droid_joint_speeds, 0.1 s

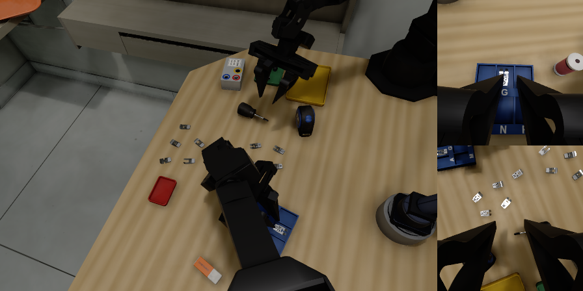R joints 44 10 98 16 54 138, 361 -117 136, 8 39 -92, 98 -20 0, 34. L joints 48 29 87 23 92 37, 251 136 61, -58 8 -81, 11 99 1, 16. Camera 228 331 645, 30 -45 -84, -89 -45 -7

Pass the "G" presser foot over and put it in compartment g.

[0.00, 0.00, 0.00, 0.00, 0.00, 0.00, 0.49, -0.18, -0.27, -0.12, -0.09, 0.41, -0.01, 0.76]
